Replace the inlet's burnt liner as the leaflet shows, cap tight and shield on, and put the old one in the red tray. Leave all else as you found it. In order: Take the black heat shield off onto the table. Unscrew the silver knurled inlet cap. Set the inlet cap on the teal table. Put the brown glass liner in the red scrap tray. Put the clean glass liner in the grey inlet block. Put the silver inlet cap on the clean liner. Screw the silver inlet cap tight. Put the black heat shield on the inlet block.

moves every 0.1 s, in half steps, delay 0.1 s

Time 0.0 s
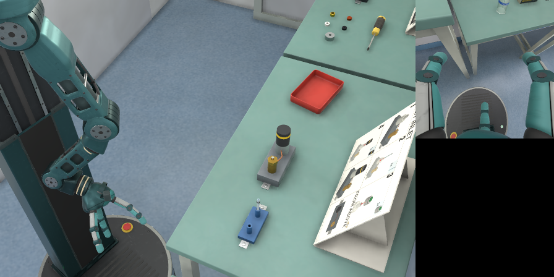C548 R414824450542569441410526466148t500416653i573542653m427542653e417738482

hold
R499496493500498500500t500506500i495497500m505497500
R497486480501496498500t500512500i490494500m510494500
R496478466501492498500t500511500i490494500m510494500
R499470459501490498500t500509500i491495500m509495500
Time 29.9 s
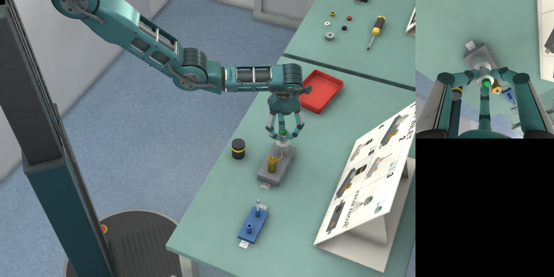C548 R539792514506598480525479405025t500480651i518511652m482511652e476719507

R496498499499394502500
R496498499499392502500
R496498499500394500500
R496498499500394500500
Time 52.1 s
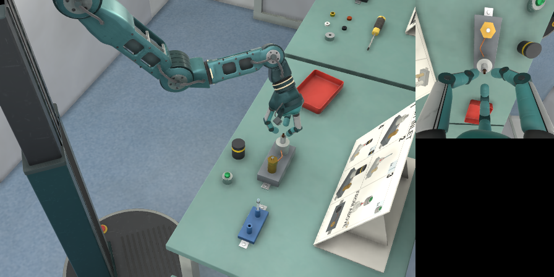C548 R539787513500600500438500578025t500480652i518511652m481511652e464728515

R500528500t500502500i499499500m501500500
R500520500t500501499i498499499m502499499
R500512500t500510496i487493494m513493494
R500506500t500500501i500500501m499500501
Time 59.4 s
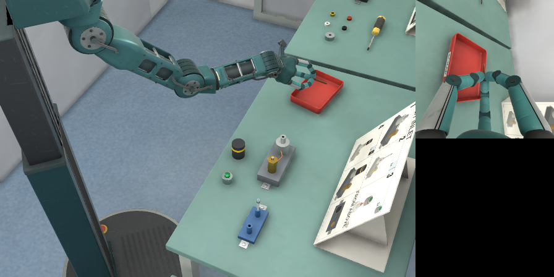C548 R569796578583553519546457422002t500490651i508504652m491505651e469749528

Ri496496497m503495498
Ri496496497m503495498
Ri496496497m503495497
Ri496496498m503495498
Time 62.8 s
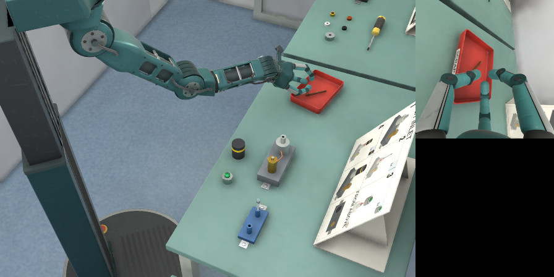C548 R566799578582554521551450430017t500483652i515509652m486508652e467751527

R481466445443456492500
R480468442438452492500
R478468442437450492500
R477468439439450491500
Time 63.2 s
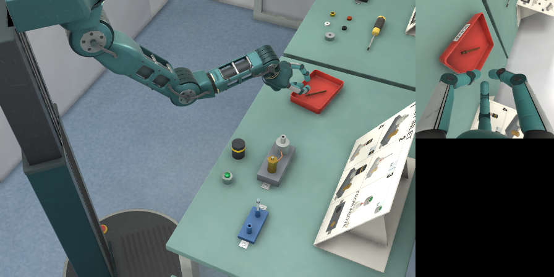C548 R562793568578558523562429468017t500483652i515509652m486508652e466752525

R474470436439450491500
R470474425435450491500
R466476413432452492500
R461480400429452495500
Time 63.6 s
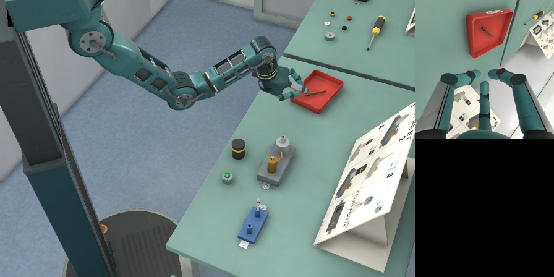C548 R555786551573564523556424532017t500483652i515509652m486508652e462755522

R456482390428452497500
R455486382430454502500
R452488379432454507500
R453492377438454516500
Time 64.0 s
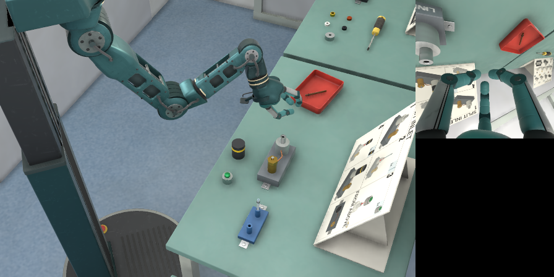C548 R545782527567573514535452580017t500483652i515509652m486508652e454761516

R453498375445456523500
R454500374454458529500
R452504373460458536500
R453504371465460540500
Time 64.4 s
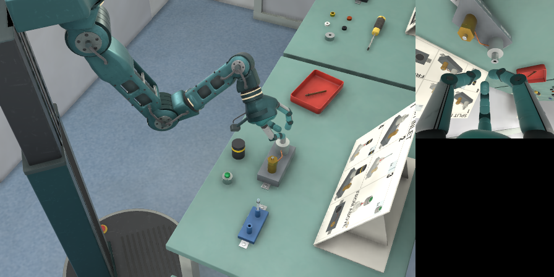C548 R536782504553584505514485598017t500483652i515509652m486508652e451763511

R452506373470460542500
R454508378477462540500
R458512384484464539500
R463516399494472536500
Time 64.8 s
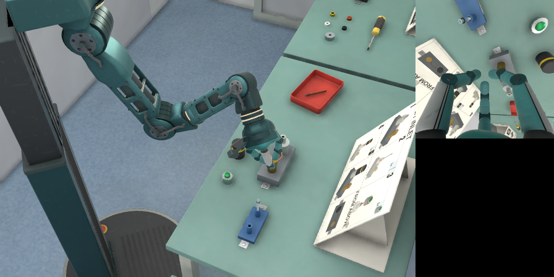C548 R525783478526596498485506599017t500483652i515509652m486508652e451763502

R470518414500480532500
R477516439503488525500
R485512462502494516500
R492506482501498507500
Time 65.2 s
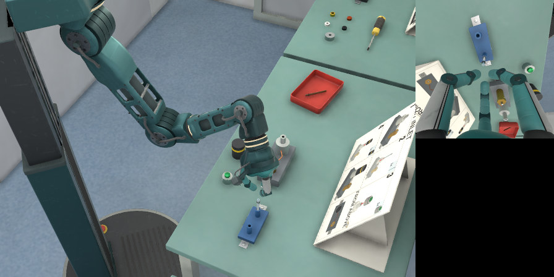C548 R517787458502600500468501595017t500483652i515509652m486508652e455760493

R498502495
R500500500500500500500
hold
hold
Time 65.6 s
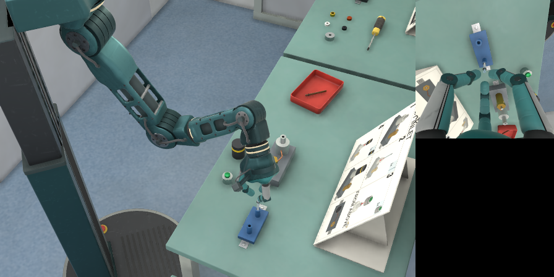C548 R517788457500600500467500594017t500483652i515509652m486508652e455760492

R500504500
R499512502
R499522502
R501530503
R502530501
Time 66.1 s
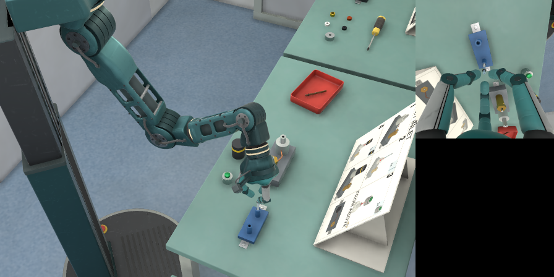C548 R517790457500600500467500595017t500483652i515509652m486508652e454760493

R502526501
R500516500
R500510500
R500504500
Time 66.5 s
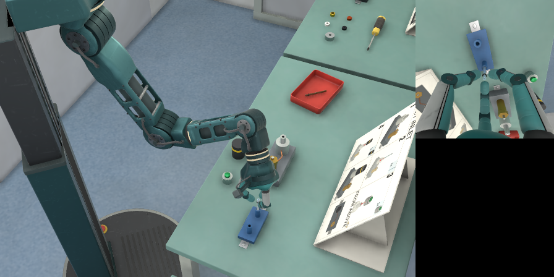C548 R517795457500600500467500594017t500483652i515509652m486508652e453761493

hold
hold
Rt500504500i496498500m503498500
hold
Rt500504500i496498500m504498500
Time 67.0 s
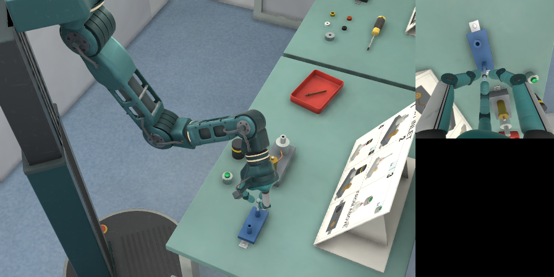C548 R517796457500600500467500595016t500483652i514508652m486508652e453761493

Rt500504500i495497500m504498500
Rt500504500m504498500
Rt500504500i495497500m504498500
Rt500504500i495497500m504498500
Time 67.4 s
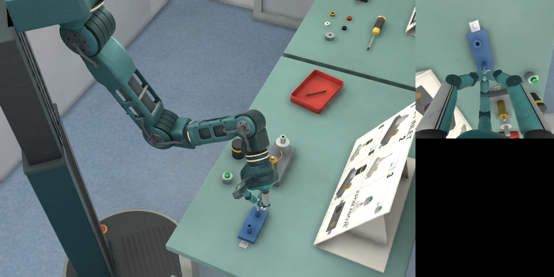C548 R517796457500600500467500595004t500489652i509505653m491505653e453761493

Rt500502499i495497497m504498498
Rt500506496i491495493m509495494
Rt500510494i486492490m514492490
R500498500
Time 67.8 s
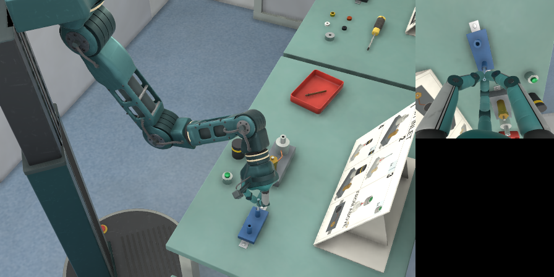C548 R517796457500600500467500595002t500490652i507504652m492505652e453761493

R500492500m512493492
R500480500
R500468500
R499460502
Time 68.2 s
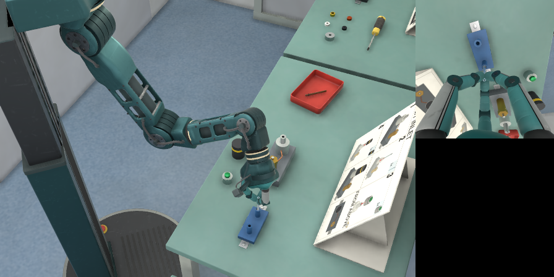C548 R517793457500600500467500595001t500491652i507504652m492504652e453761493

R500458504
R506454513500494500500
R514442534500486500500
R520436553500478500500
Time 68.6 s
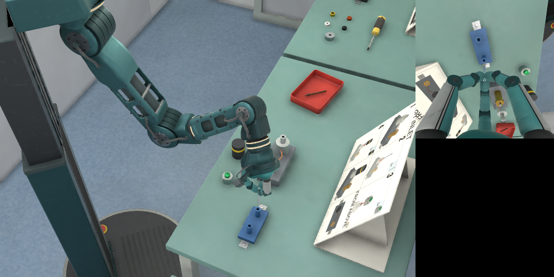C548 R518784459500600500465500594001t500491652i507504652m492504652e456759493

R527440567500474500500
R528454574499470502500
R532470580501466503500
R534486587502462501500
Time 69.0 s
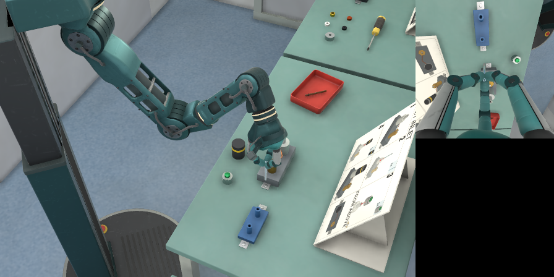C548 R524772476500600500444500583001t500491652i507504652m492504652e464756498

R537494590500460500500
R538500593500458500500
R537500595503458499500
R536500592503460499500
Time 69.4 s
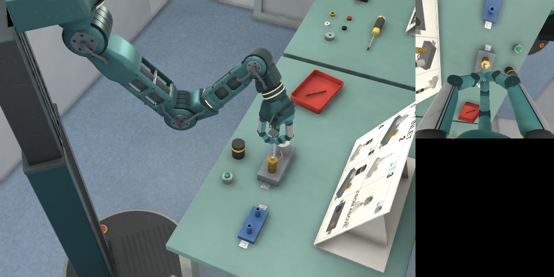C548 R532771495500600500422500562001t500491652i507504652m492504652e467754506

R533502584501466498500
R527506571500474500500
R520508551500484500500
R514510534
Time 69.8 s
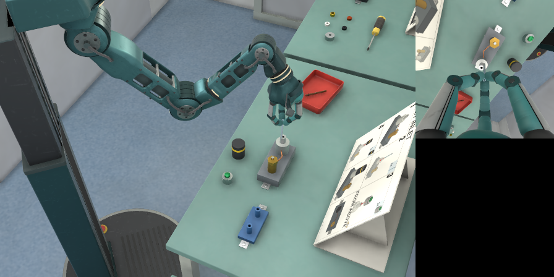C548 R538772511499600499411500545001t500491652i507504652m492504652e469752512

R508510518503498499500
R504506510
hold
hold
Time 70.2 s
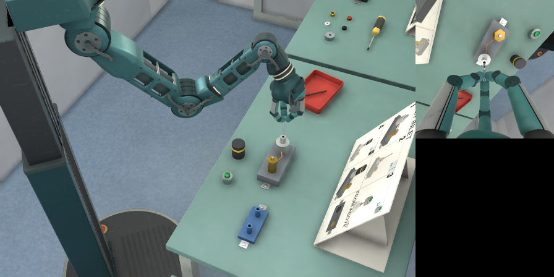C548 R539774513500600500410500544001t500491652i507504652m492504652e469752513

hold
R498502499i488492492m511492493
R498504499
R499506497
R499510497
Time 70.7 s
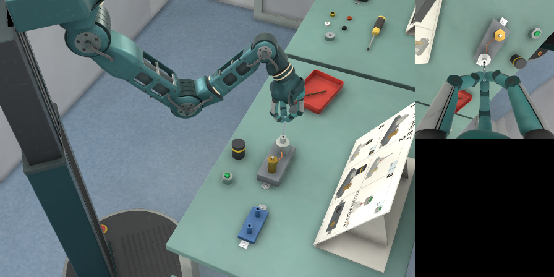C548 R539774513500600500410500545001t500491652i507504652m492504652e468752513

R501512498
R500512500
R500510500
Ri488492492m511492493
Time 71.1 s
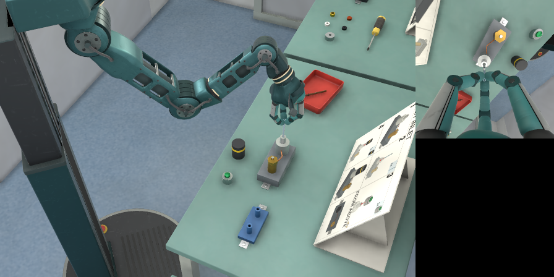C548 R539777513500600500410500545001t500491652i507504652m492504652e468753513

R500502500i488492492m511492492
Ri488492492m511492492
Ri488492492m511492492
Rt500510495i488492492m511492493
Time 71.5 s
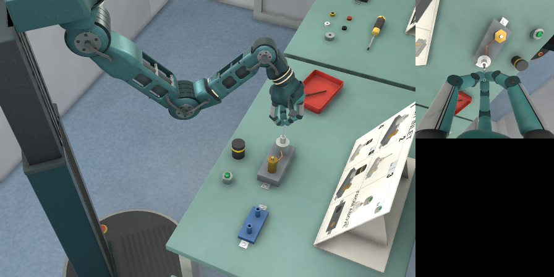C548 R539777513500600500410500545001t500491652i507504652m492504652e467753513

Ri488492492m511492493
R500504500i488492492m511492493
R500508500i488492492m511492493
R499518502i488492492m511492493
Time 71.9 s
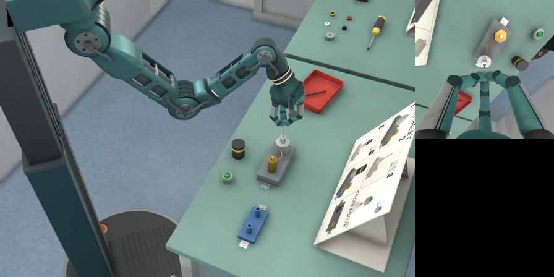C548 R539778513500600500410500545001t500491652i507504652m492505652e467753513

R499524502i488492492m511492493
R499532502i488492492m511492493
R500536500i488492492m511492493
R500540500i488492492m511492492
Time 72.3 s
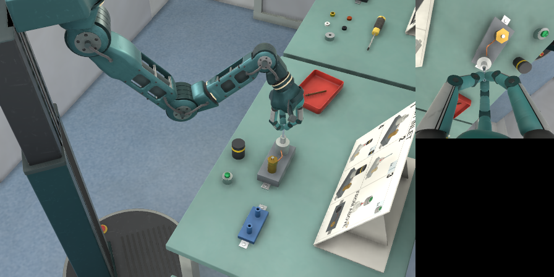C548 R539783513500600500410500545001t500491652i507504652m492505652e465755513

R500540500i488492492m511492492
R500532500i488492492m511492492
R500520500i488492492m511492493
R500512500i488492492m511492493
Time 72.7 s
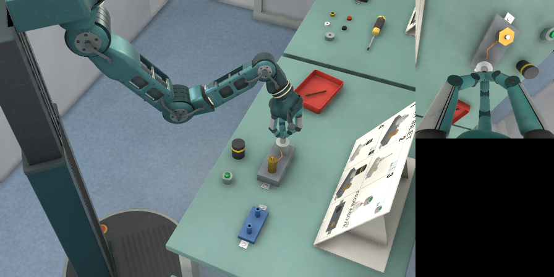C548 R539791513500600500410499545001t500491652i507504652m492505651e463756512

R500508500i488492492m511492493
Ri488492492m511492493
Ri489492493m511492493
Ri489492493m511492493
Ri489492493m511492493
Rt500507496i491494495m509494495
Rt500502499i497498499m503498499
Rt500499500i501500500m499500500
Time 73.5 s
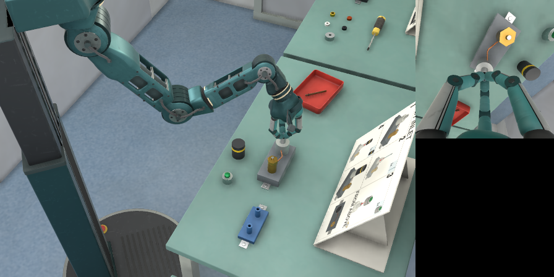C548 R539792513500600500410500545001t500491652i507504652m492505652e462757512

Rt500499500i501501500
Rt500499500i502501500m498501500
Rt500498500i502501500m498501500
Rt500494500i507504500m495503500
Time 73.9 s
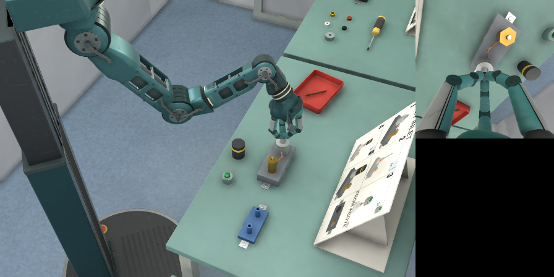C548 R539792513500600500410500545004t500489652i508505652m490506652e462757512

Rt500490500i512507501m493504500
Rt500493500i512507501
Ri505503500
Ri501500500
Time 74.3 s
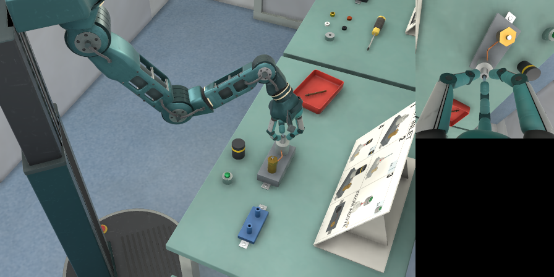C548 R539792513500600500410500545022t500480652i518510652m484509652e462757512

Rm499501500
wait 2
R500496500
R500486500e499486502
R500470500e499470502
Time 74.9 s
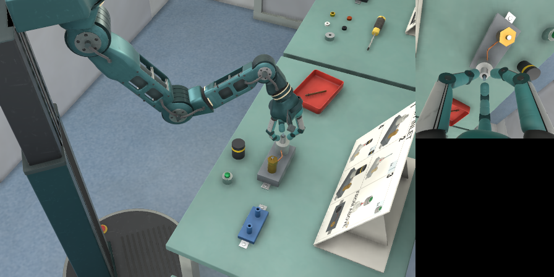C548 R539791513500600500410500545025t500480652i518511652m482510652e462757512

R500456500e500458500
R500446500e502456501
R500450500e502456501
R500454500e500458500
